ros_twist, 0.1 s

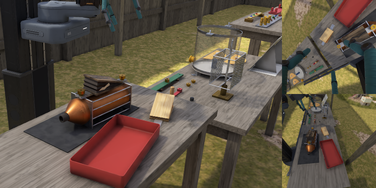R 441 -67 356, 36 14 -92, -9 -98 -19, 128. Base. Camera 994 -1246 638, -33 85 -40, 92 39 6

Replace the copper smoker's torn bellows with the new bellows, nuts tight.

twist: {linear: {x: 0.000, y: 0.002, z: -0.070}, angular: {x: -0.39, y: 0.42, z: 0.60}}
gripper: {position: 0.088}
cmd_vel: {linear: {x: 0.000, y: 0.000}, angular: {z: 0.00}}
